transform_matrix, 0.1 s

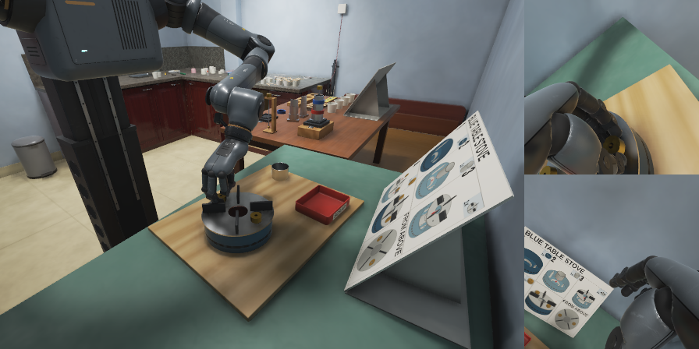R 598 69 558, 0 0 -100, 100 0 0, 96, tips 17 -13 122, 29 106 123, 6 107 125, -18 107 121. L 440 -4 84, 0 1 -100, -6 100 1, 16, tips 16 -31 123, 25 -64 124, 6 -63 124, -13 -40 63. Camera 823 -386 424, -50 73 -47, 83 56 -1
right matrix: 0.000 1.000 0.000 0.598 1.000 0.000 0.000 0.069 0.000 0.000 -1.000 0.558; gripper: 0.096; thumb: 0.017 -0.013 0.122; index: 0.029 0.106 0.123; middle: 0.006 0.107 0.125; ring: -0.018 0.107 0.121
left matrix: -0.998 -0.064 -0.003 0.440 -0.064 0.998 0.011 -0.004 0.003 0.011 -1.000 0.084; gripper: 0.016; thumb: 0.016 -0.031 0.123; index: 0.025 -0.064 0.124; middle: 0.006 -0.063 0.124; ring: -0.013 -0.040 0.063

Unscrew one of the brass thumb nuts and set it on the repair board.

left matrix: -0.882 -0.471 -0.004 0.439 -0.471 0.882 0.010 -0.005 -0.001 0.010 -1.000 0.084; gripper: 0.001; thumb: 0.019 -0.048 0.117; index: 0.024 -0.054 0.121; middle: 0.006 -0.054 0.121; ring: -0.013 -0.040 0.061
